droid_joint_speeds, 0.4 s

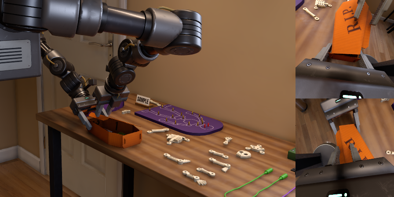R joints 82 22 -111 112 -34 -14 -98, 431 6 897, 4 57 -82, 100 -6 0, 33. L joints 65 39 -113 100 -8 6 -127, 455 75 829, 7 -82 -57, -100 -9 0, 78. Torso joints 789. Base. Camera -294 -1142 1328, 60 75 -27, 79 -62 3

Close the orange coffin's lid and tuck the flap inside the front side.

[-0.04, 0.01, -0.02, 0.00, 0.06, -0.14, -0.13, 0.70, 0.00, 0.00, 0.00, 0.00, 0.00, 0.00, 0.00, 0.31, 0.000, 0.000, 0.000, 0.000]
